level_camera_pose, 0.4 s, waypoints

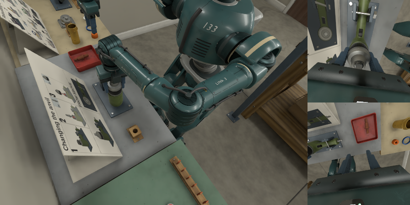R -209 516 701, -1 100 0, -55 0 84, 45. L -91 617 463, 0 100 0, 90 0 44, 57. Base. Camera 737, 9 83 54, 99 -11 0
R448629425499600500445500584045 L477654366500600500590500544057 B500500500

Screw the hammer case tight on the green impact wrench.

L477654366501600500590499456047
